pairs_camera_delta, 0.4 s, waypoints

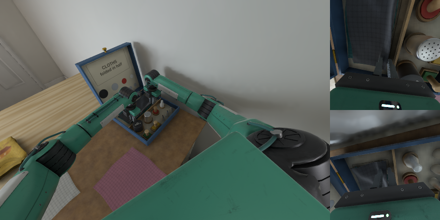R -90 -62 901, -8 61 79, 79 52 -32, 15. L -202 53 801, -8 61 79, 79 52 -32, 15. Base. Head -31 49. Camera 1458, 0 -66 -75

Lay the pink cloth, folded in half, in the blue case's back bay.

R: position x=-6 y=-85 z=-91 rotation rx=-3.1 ry=+3.2 rz=-2.8 | L: position x=-6 y=-85 z=-91 rotation rx=-2.9 ry=+3.2 rz=-2.8 | base forward=+0 left=+0 turn_left=+0.0
